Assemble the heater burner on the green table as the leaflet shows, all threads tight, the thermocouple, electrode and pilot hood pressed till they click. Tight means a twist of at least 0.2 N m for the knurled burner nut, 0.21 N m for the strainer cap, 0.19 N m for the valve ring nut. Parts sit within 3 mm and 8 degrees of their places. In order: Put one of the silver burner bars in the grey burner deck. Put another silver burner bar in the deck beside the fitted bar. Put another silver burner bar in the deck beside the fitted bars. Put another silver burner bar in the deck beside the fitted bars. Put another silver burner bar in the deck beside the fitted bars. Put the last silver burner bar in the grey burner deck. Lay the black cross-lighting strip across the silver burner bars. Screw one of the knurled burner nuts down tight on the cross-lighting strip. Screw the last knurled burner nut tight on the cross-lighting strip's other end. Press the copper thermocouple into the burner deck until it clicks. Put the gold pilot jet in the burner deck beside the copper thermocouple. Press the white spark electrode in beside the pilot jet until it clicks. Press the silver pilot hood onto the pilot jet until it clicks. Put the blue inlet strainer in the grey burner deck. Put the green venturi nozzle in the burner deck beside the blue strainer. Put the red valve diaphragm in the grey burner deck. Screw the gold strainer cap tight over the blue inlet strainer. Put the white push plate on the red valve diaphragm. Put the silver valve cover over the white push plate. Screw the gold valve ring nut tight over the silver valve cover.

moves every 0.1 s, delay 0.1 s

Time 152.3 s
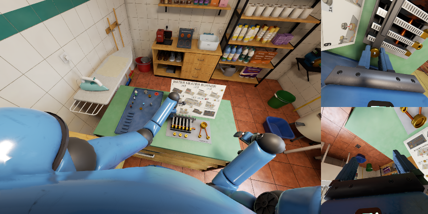C555 R624654297530590531429500571094e563652236 L525692363500600500504500400024e481638296

L500500499500524500500
L500500499500539500500
L500500499500550500500
L500500499500555500500
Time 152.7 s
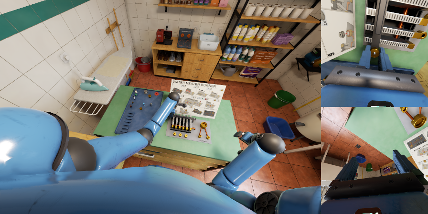C555 R624654297530590531429500571094e563652236 L525692363500600500471500404024e481638296

L500500499500557500500
L500500499500558500500
L500500499500558500500
L500500499500558500500
